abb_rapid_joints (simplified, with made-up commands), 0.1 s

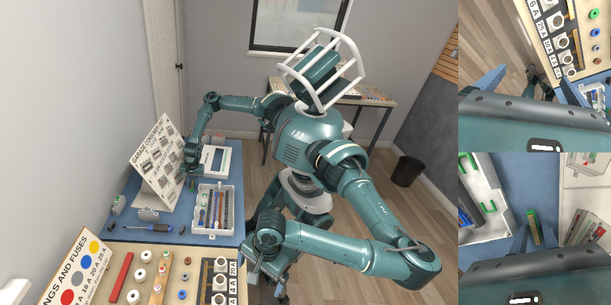R joints 84 45 -109 100 -100 68 -11, 443 -213 16, 0 0 -100, 94 -35 0, 30. L joints 94 78 -88 113 -87 95 -115, 388 377 198, 0 1 -100, 51 -86 -1, 110. Torso joints 450. Base. Camera 618 659 847, -31 -75 -58, -94 34 6
T_ROB_R: MoveAbsJ [83.6,45.2,-109.4,100.5,-99.6,67.6,-11.2], v10, fine, tool0;
T_ROB_R: g_MoveTo 29.7;
T_ROB_L: MoveAbsJ [93.7,78.4,-88.3,112.8,-87.5,95.0,-115.1], v10, fine, tool0;
T_ROB_L: g_MoveTo 110.0;
Set_torso [449.7];
Set_base [0.0,0.0,0.0];

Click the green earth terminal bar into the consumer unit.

T_ROB_R: g_MoveTo 0.0;
